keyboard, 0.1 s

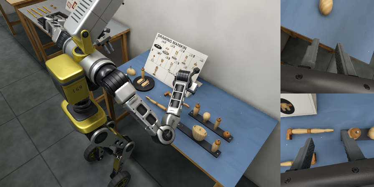R 263 791 783, 32 86 41, 80 -1 -60, 52. L -235 824 1242, 48 82 -32, -56 1 -83, 31. Base. Camera 979, -1 72 70, 100 1 0

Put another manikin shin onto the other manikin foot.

R> d17 f7 s20 i1 e4
